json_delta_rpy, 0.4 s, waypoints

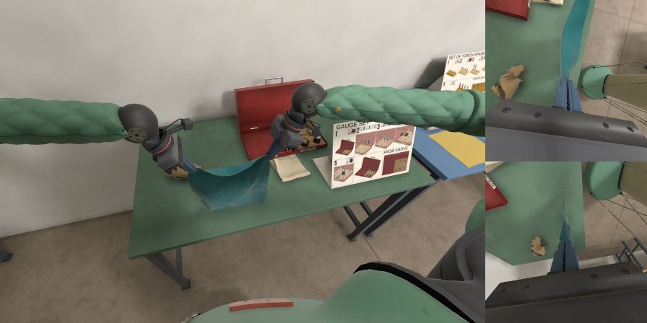R 551 -220 309, 0 40 -91, -100 0 0, 2. L 552 35 315, 1 -40 -91, -100 0 -1, 2. Base. Head -14 49. Camera 139 -22 795, 63 -16 -76, -25 -97 0

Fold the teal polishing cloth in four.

{"right": {"position": {"x": -33.9, "y": -25.1, "z": 40.2}, "rotation": {"roll": 5.2, "pitch": 0.2, "yaw": 0.3}, "grip": 0.01}, "left": {"position": {"x": -34.2, "y": -20.8, "z": 39.9}, "rotation": {"roll": -5.4, "pitch": 0.2, "yaw": -0.1}, "grip": 0.00}, "base": {"forward": -0.1, "left": 0.1, "turn_left": 0.0}}
